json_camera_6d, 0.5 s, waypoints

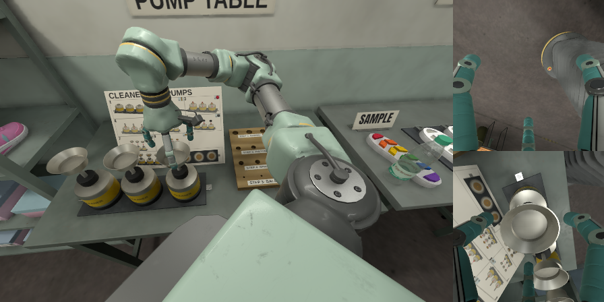R -157 -10 479, -3 68 74, -69 52 -50, 112, tips 0 -64 146, 55 32 147, -56 32 146. L -458 399 149, 0 67 74, 35 -69 63, 142, tips 0 82 147, 71 -41 147, -71 -41 147. Base. Head -50 48. Camera 567, 0 -67 -74
{"right": {"position": [-0.157, -0.010, 0.479], "rotation": [0.722, 0.522, -0.455, -0.692, 0.518, -0.503], "gripper": 0.112, "thumb": [0.000, -0.064, 0.146], "index": [0.055, 0.032, 0.147], "middle": [-0.056, 0.032, 0.146]}, "left": {"position": [-0.458, 0.399, 0.149], "rotation": [-0.935, -0.263, 0.237, 0.354, -0.694, 0.627], "gripper": 0.142, "thumb": [0.000, 0.082, 0.147], "index": [0.071, -0.041, 0.147], "middle": [-0.071, -0.041, 0.147]}, "base": [0.000, 0.000, 0.000], "head": [-0.877, 0.836]}

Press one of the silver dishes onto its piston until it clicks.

{"right": {"position": [-0.168, -0.022, 0.464], "rotation": [0.722, 0.521, -0.456, -0.692, 0.519, -0.503], "gripper": 0.103, "thumb": [0.000, -0.056, 0.146], "index": [0.049, 0.028, 0.147], "middle": [-0.048, 0.028, 0.146]}, "left": {"position": [-0.458, 0.399, 0.149], "rotation": [-0.935, -0.262, 0.237, 0.354, -0.694, 0.627], "gripper": 0.142, "thumb": [0.000, 0.082, 0.147], "index": [0.071, -0.041, 0.147], "middle": [-0.071, -0.041, 0.147]}, "base": [0.000, 0.000, 0.000], "head": [-0.877, 0.836]}
